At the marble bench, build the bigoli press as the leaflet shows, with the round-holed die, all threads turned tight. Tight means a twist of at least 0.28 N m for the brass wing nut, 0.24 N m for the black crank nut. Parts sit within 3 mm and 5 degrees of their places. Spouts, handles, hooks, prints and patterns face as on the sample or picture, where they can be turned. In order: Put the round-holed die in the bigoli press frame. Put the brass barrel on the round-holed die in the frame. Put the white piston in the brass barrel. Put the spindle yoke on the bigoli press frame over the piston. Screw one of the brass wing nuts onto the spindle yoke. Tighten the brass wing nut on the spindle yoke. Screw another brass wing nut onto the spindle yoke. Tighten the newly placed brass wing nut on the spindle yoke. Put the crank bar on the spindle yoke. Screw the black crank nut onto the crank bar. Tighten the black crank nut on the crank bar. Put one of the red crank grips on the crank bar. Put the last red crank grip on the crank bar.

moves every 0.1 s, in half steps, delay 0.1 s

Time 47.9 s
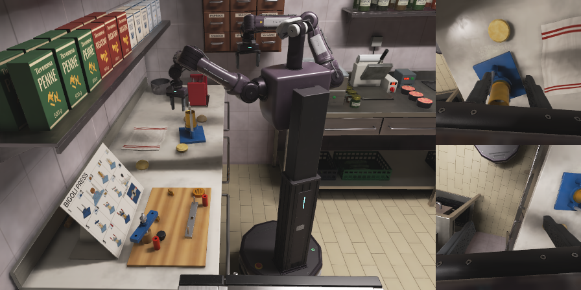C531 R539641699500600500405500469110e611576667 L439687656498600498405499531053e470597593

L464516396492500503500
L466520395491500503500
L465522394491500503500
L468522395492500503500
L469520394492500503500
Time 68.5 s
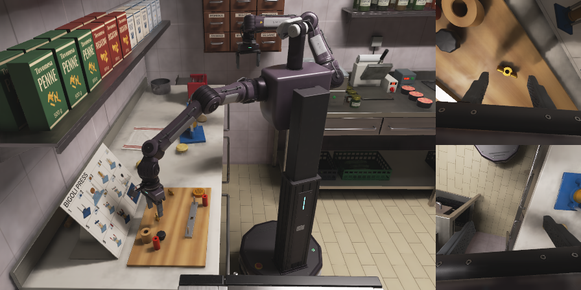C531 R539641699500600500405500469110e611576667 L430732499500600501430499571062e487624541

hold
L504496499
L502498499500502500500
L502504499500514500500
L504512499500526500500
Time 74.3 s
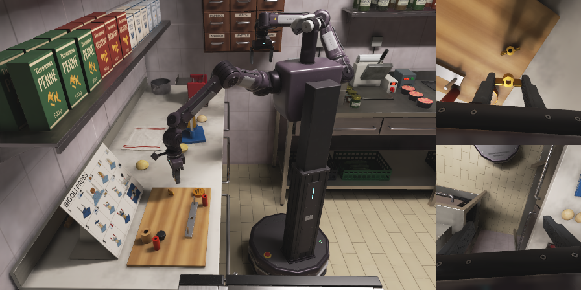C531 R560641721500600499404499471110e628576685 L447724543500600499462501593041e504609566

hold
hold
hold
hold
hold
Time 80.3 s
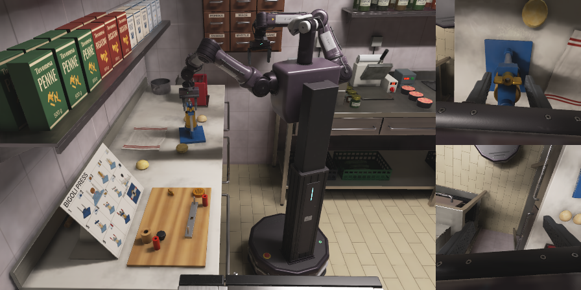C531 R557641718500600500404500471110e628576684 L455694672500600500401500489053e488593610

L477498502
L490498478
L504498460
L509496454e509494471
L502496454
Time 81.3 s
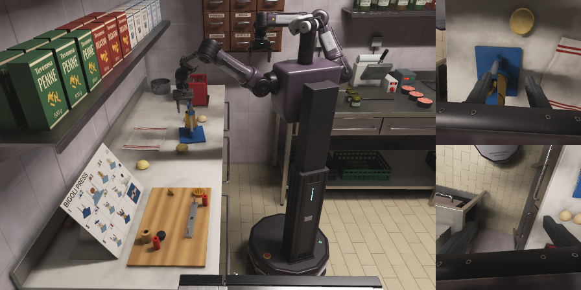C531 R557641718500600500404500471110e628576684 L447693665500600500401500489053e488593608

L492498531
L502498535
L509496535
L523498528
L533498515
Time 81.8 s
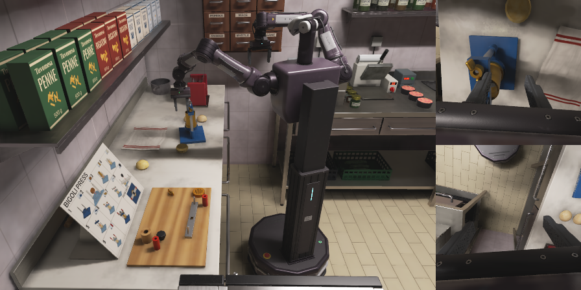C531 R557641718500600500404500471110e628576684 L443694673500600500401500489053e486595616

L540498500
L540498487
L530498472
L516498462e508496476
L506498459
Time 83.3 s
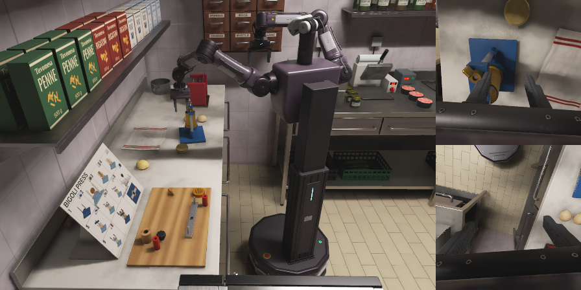C531 R557641718500600500404500471110e628576684 L443694671500600500401500490053e486595614

L533498515
L542498497
L542498482
L530498466e507494472
L518498457
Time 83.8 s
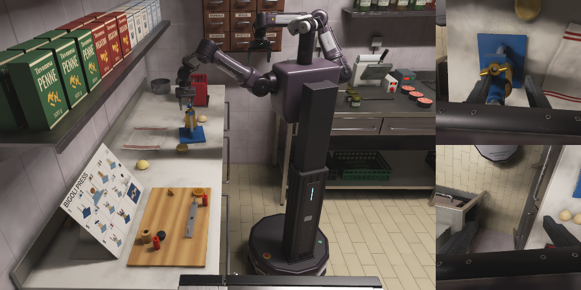C531 R557641718500600500404500471110e628576684 L450694674500600500401500490053e487595612

L520498478
L523498504
L517498511
hold
L504498500
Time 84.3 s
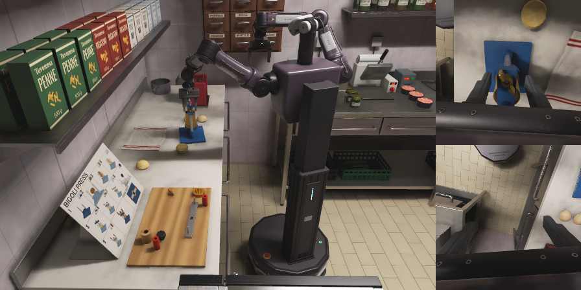C531 R557641718500600500404500471110e628576684 L455694670500600500401500489053e488594608

hold
L503496497500500500460
L503498497500500500460
L502498499500500500460
hold
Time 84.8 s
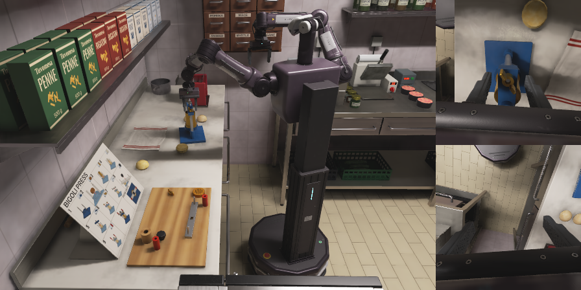C531 R557641718500600500404500471110e628576684 L455694671500600500401500489053e488594608

L504498499501500502460
L503498497501500502467
hold
hold
hold
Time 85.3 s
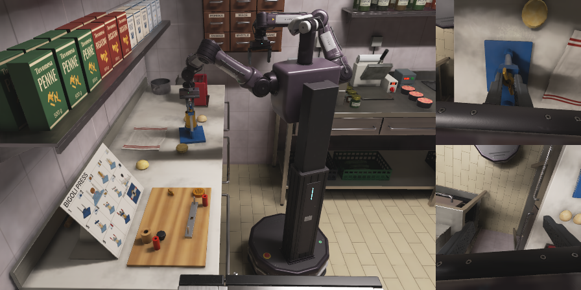C531 R557641718500600500404500471110e628576684 L455694671500600500401500490017e488594608

hold
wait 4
L501498497500506500500
L501498497500536500500
L501498497500570500500
L501498497500588500500
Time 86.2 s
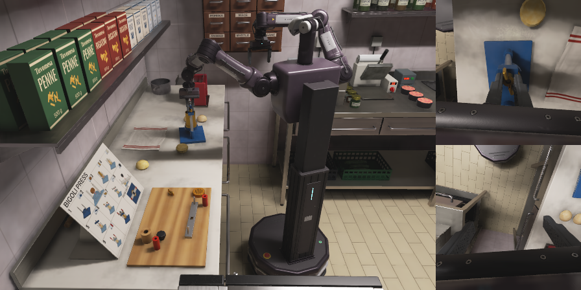C531 R557641718500600500404500471110e628576684 L455694671500600500400500501016e488593609

L501498497500590500500e518474525
L501498497500590500500e509486518
L501498497500590500500
L501498497500590500500e498500507
L501498497501588502500
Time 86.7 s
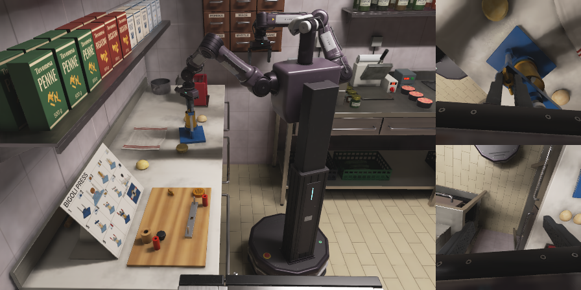C531 R557641718500600500404500471110e628576684 L455694671500600500434500575016e492588612

L501498497501580502500e498502505
L501498497501572502500e495506504
L501498497501570502500e494506502
L501498497501568502500e495504504
L501498497500568500500
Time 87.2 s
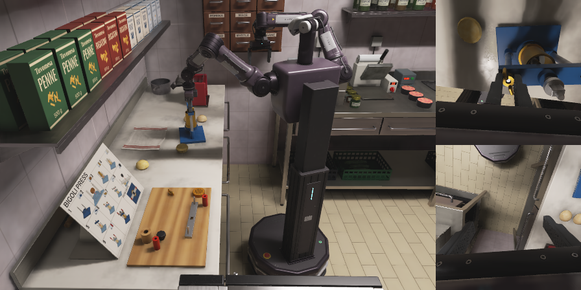C531 R557641718500600500404500471110e628576684 L455694671500600500503500600016e491589612

L501498497500568500500e498504505
L501498497501568502500
L501498497501568502500e498502505
L501498497500568500500e495504504
L501498497500568500500
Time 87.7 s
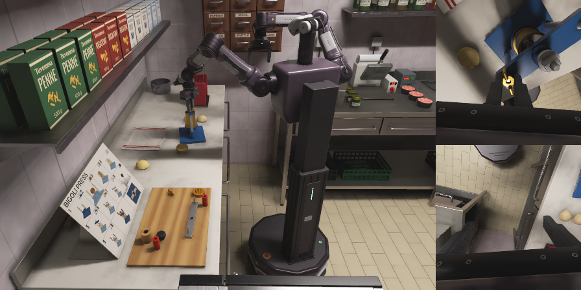C531 R557641718500600500404500471110e628576684 L455694671500600500563500578016e492588612

L501498497501570502500e498502505
L501498497501570502500
L503498497500570500500e498502507
L503498497500568500500e496504506
L502498499500480500500e498500507
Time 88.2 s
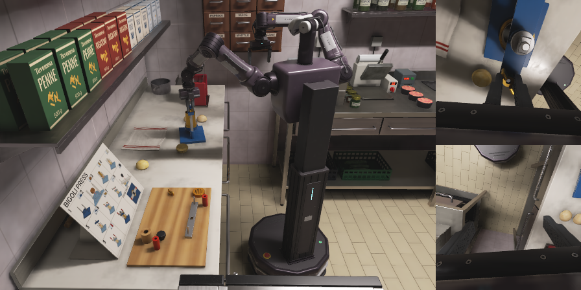C531 R557641718500600500404500471110e628576684 L455694671500600500597500526017e492588612

hold
L503498497
hold
hold
L503498497500528500500e498502505
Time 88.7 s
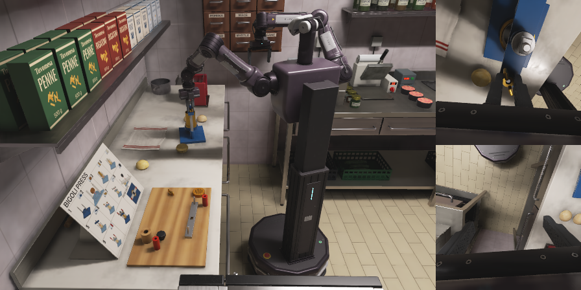C531 R557641718500600500404500471110e628576684 L455694671500600500594500533017e492588612

L503498497500556500500e496504506
L503498497500542500500
L502498499500518500500
hold
hold
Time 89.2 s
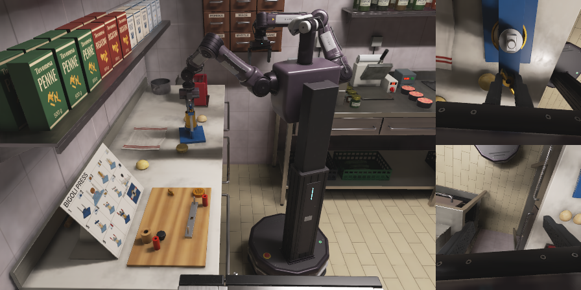C531 R557641718500600500404500471110e628576684 L455694671500600500599500510018e492588612

L501498497500502500517
L501498497500498500500
hold
hold
hold
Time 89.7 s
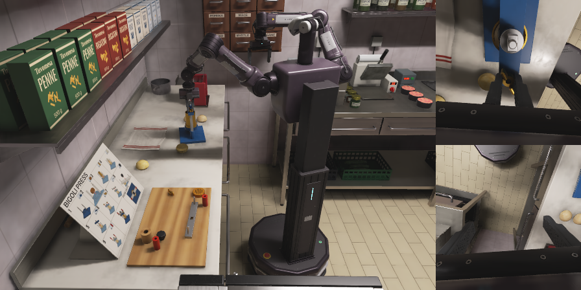C531 R557641718500600500404500471110e628576684 L455694671500600500599500512017e491589612

L504498499
hold
hold
hold
L503480497
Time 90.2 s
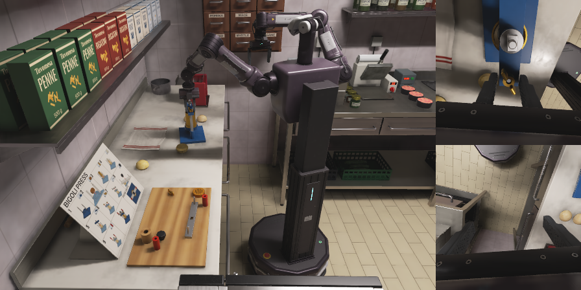C531 R557641718500600500404500471110e628576684 L455694671500600500599500511035e492588612

L500460496501498502527e505496490
L497446491e506496481
L492442479500496500500e504500477
L481448460500490500500e508498476
L468460442500484500500e503504469
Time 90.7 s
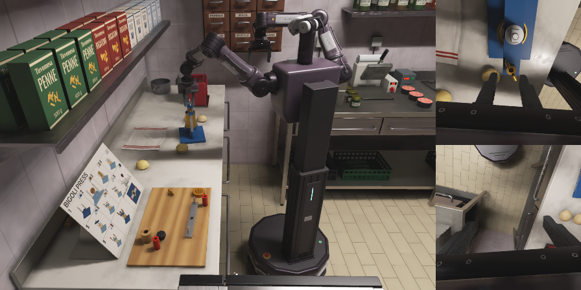C531 R557641718500600500404500471110e628576684 L454684669500600500599500512042e493587607

L455476423500472500500e496516461
L449496412500462500500e495520463
L448512406500454500500
L452520405500448500500
L459528406500446500500
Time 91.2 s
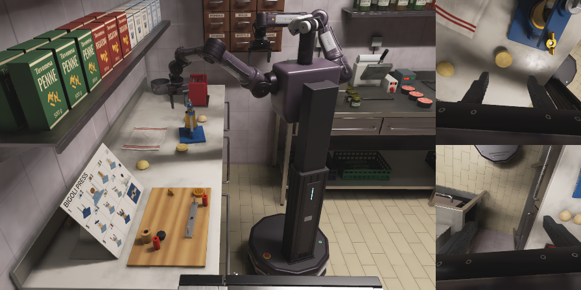C531 R557641718500600500404500471110e628576684 L441680648500600501591500541062e494591595

L464534407500446500500
L469538405498446501500
L475540403498448501500
L483542402500448500500
L489542402500446500500
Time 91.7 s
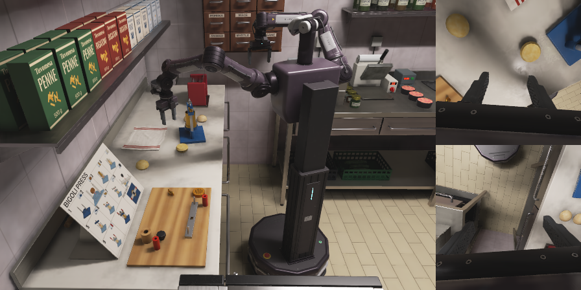C531 R557641718500600500404500471110e628576684 L431690622500600501559499581062e494597586

L499540398498446501500
L505536398498448501500
L511532396501446502500
L517528396501446502500
L521526396500448500500
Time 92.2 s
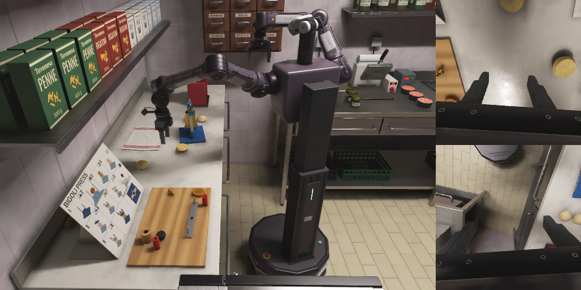C531 R557641718500600500404500471110e628576684 L430702594500600501511499599062e498602575

L521524396500448500500
L521524396498446501500
L524526397498446501500
L524530397500448500500
L525534399500452500500
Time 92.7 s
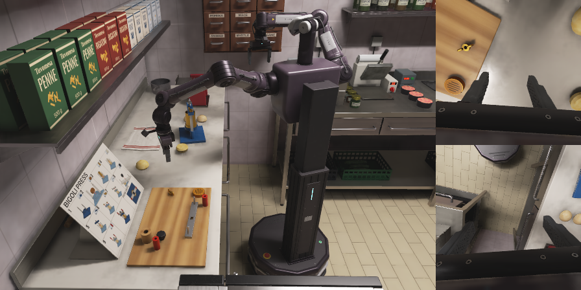C531 R557641718500600500404500471110e628576684 L435709566500600501460499592062e505606566

L522544409500458500500
L518554421500468500500
L511564443498480501500
L508566463498488501500
L506556483
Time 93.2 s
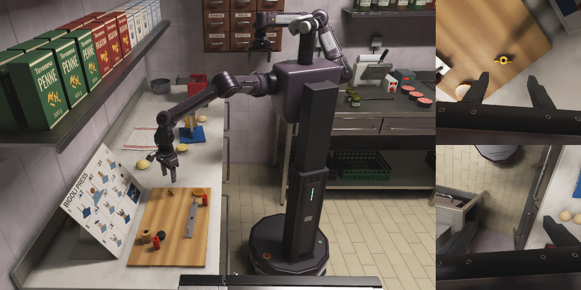C531 R557641718500600500404500471110e628576684 L440723543500600501431499572062e506617560

L504540494
L504518499
L503504501500500500500
hold
hold
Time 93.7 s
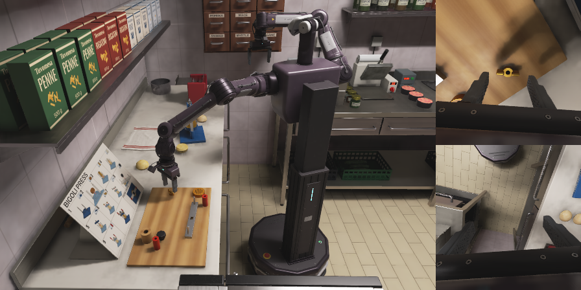C531 R557641718500600500404500471110e628576685 L440733541500600501429499571062e503623560

L504508499500496500500
L504518499500492500500
L502528499500492500500
L504530499498492501500
L502526499
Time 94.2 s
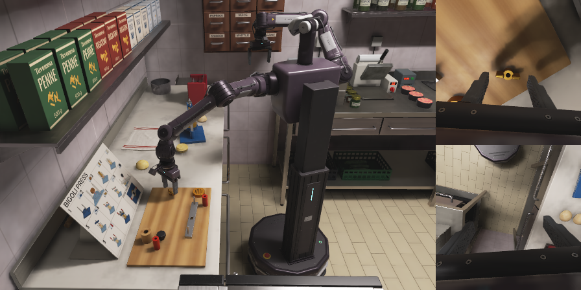C531 R557641718500600500404500471110e628576684 L440737541500600501426500568062e502626560

L502518499
hold
L504500499
L504498499500500500460
L504498499500500500460
L504498499500500500460
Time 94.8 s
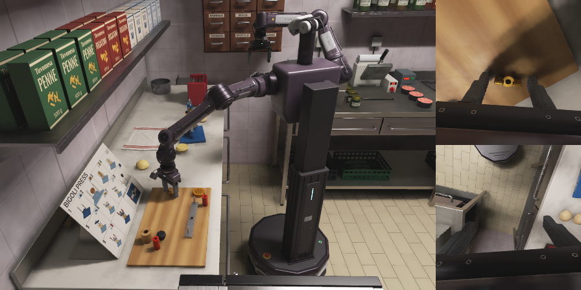C531 R557641718500600500404500471110e628576684 L440741541500600500425500566062e501628560

hold
hold
L502498499500500500460
L502498499500500500490
L504498499500500500490
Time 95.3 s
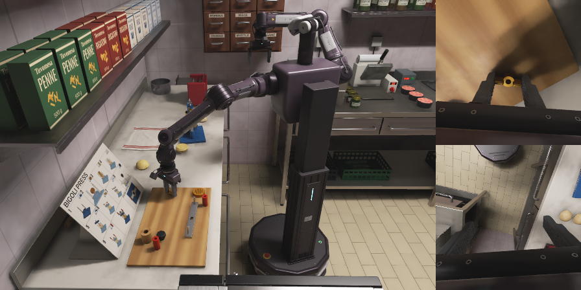C531 R557641718500600500404500471110e628576684 L440741541500600499425500566041e501628561

L504498499500500500490
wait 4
L503480501
L501460504
L498442518500498500500
L492430537503496501500e507468502
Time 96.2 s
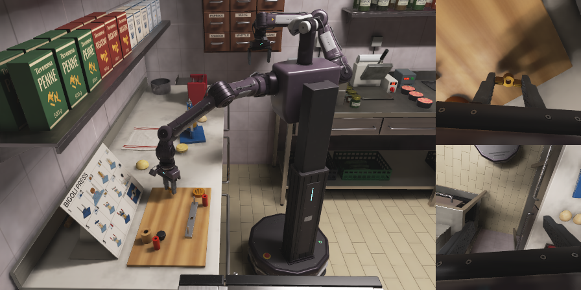C531 R557641718500600500404500471110e628576684 L440736541500600499425501566041e502626560

L485426559502492499500e504472505
L483430575500488500500e498470511
L480438584500482500500e492478514
L482444590502478499500
L483448594502474499500
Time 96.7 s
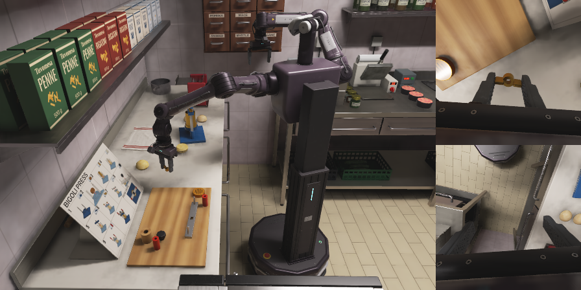C531 R557641718500600500404500471110e628576684 L435717561500600500417500556041e504616561

L488452594500472500500
L490452595500470500500e477490524
L491454597502470499500e473482531
L494456598502470499500e473474538
L496458599500472500500e474470544
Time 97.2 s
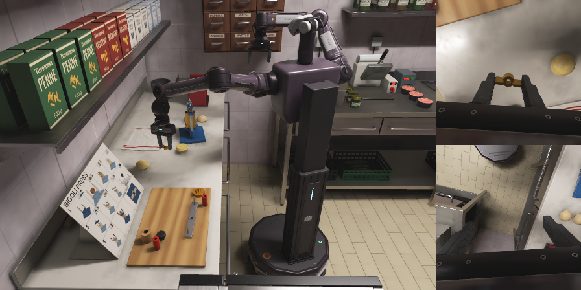C531 R557641718500600500404500471110e628576684 L431704587500600500405500532041e500613566

L499460601500472500500e472472546
L502460599502470499500e473472548
L504460599502470499500e477468553
L507462600502470499500e477474553
L509464601500470500500e478478555
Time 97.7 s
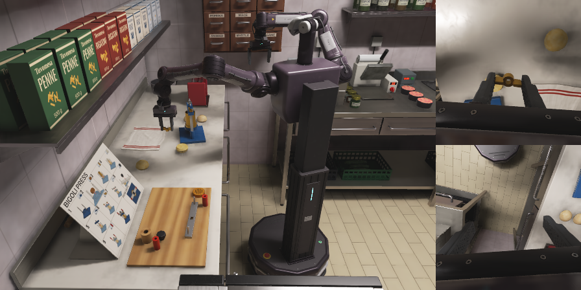C531 R557641718500600500404500471110e628576684 L430694615500600500400500505041e494603579

L511464600500470500500e481476558
L514466601502470499500e484478559
L516466603503472501500e484484559
L520466599501472502500e484484561
L522468601502470499500e486484567
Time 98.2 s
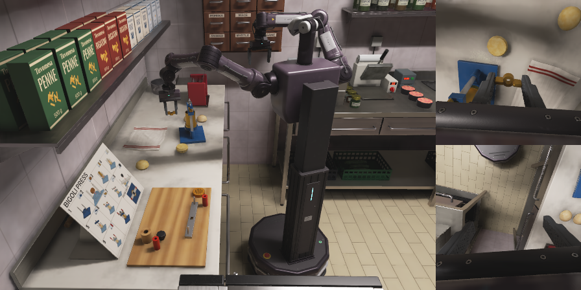C531 R557641718500600500404500471110e628576684 L433685644500600500403500477041e490597594

L524470600502470499500e487490569
L527472601502470499500e495484574
L531476602502472499500e500484575
L533480601501472502500
L537486599501474502500
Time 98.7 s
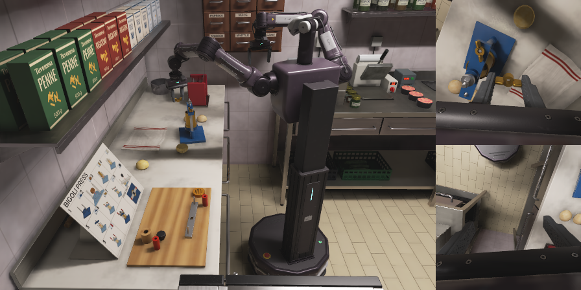C531 R557641718500600500404500471110e628576684 L440678673500600500413500451041e488592613

L539490599502478499500
L538504591502484499500
L535518579502490499500
L528534558
L519542535503498501500
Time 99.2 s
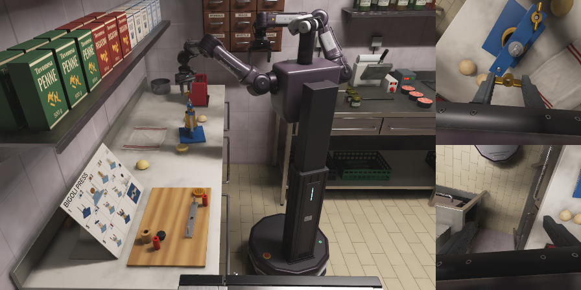C531 R557641719500600500404500471110e628576684 L449680698501600500422501437041e488593631

L510542516
L505536502500500500500
L503520497
L503504497
hold
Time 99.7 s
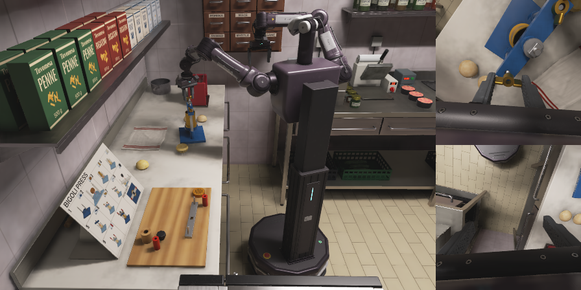C531 R557641718500600500404500471110e628576684 L450689701500600501422501437041e486598635

hold
hold
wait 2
L502498495
hold
L503496497
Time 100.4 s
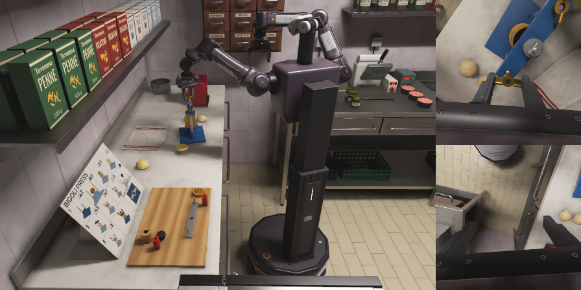C531 R557641718500600500404500471110e628576684 L450689701500600500422501437041e486598635

hold
hold
L504508499
L504516500
L504520499
L502516499
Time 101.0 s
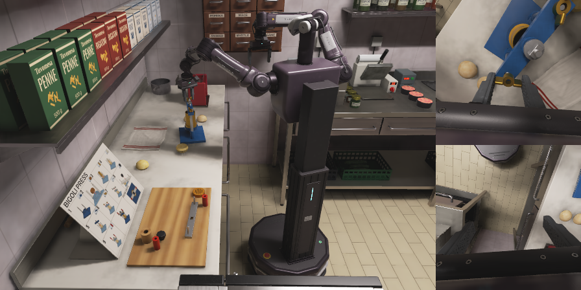C531 R557641718500600500404500471110e628576684 L451691701500600500422501437041e486599635

L504510499
hold
hold
hold
L503498497501538502500
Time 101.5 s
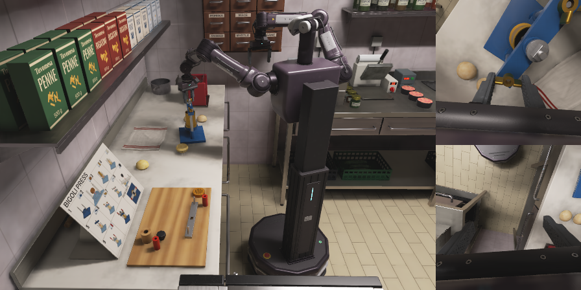C531 R557641718500600500404500471110e628576684 L451694701500600500422500437041e485600636

L503496497501578502500
L503496497500592500500
L503496497501590502500
L503496497501590502500e507496512
L503496497498584501512
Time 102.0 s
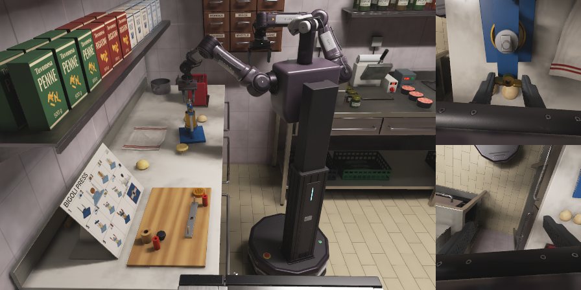C531 R557641719500600500404500471110e628576684 L451694701500600500400500504041e488596637

L503496497500552500500e502502510
L503496497501518502500
hold
hold
L504498499500500500500
